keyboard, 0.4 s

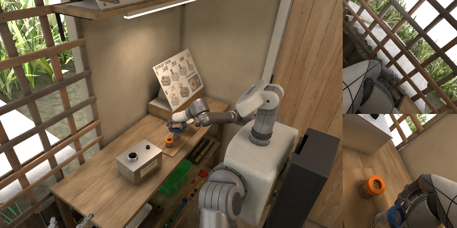R 42 853 1109, -3 95 30, -100 -5 8, 42, tips 14 22 134, 26 80 135, 6 80 135, -11 44 71. L -322 741 472, -8 21 97, 98 -16 12, 104, tips 9 10 133, 25 -112 135, 7 -113 135, -11 -113 131. Base. Camera 1728, 1 56 83, 100 -1 0

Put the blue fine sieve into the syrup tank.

R> r6 s1 x16 thumb 0 8 -3 index -1 -1 -1 middle 0 0 -2 ring 0 0 -3
